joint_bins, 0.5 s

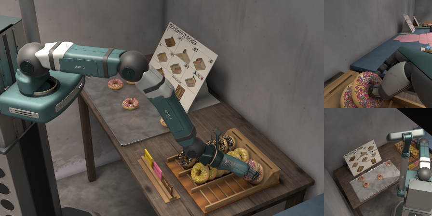R joints -4 80 70 -37 55, 817 92 871, 56 54 -63, 78 -60 19, 12, tips 15 27 124, 15 64 125, 7 44 64. Torso joints 753. Base. Camera 836 -1046 1903, -25 78 -57, 95 31 1

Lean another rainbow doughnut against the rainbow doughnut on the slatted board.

128 131 123 136 139 0 128 128 128 128 128 128 128 128 128 128 128 128 128
